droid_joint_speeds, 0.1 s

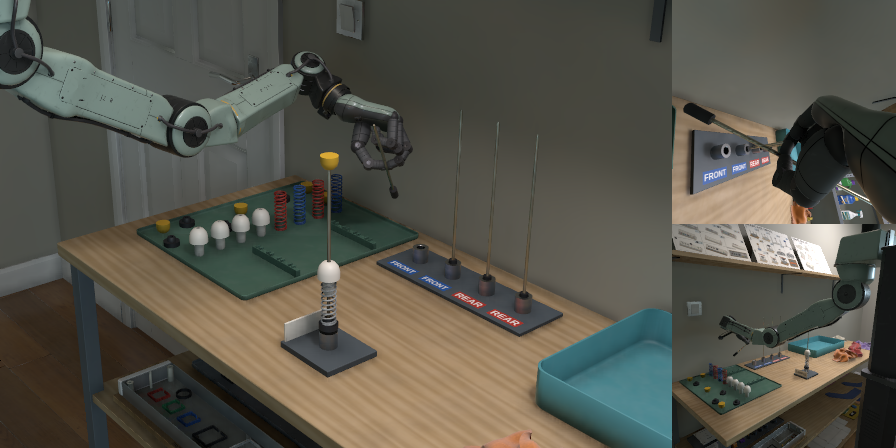R joints -18 53 48 -61 -89 36, 815 19 193, -15 -61 -78, 82 -52 25, 0, tips 22 46 128, 26 63 130, 8 54 76, -13 51 67. Torso joints 644. Base. Camera -289 -1628 947, 47 79 -40, 86 -51 1

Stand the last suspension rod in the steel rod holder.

[0.01, -0.14, 0.10, -0.26, 0.34, -0.54, 1.00, 0.000, 0.000, 0.000, 0.000, 0.000, 0.000, 0.000, 0.000, 0.000, 0.000, 0.000, 0.000, 0.000, 0.000, 0.000, 0.00]
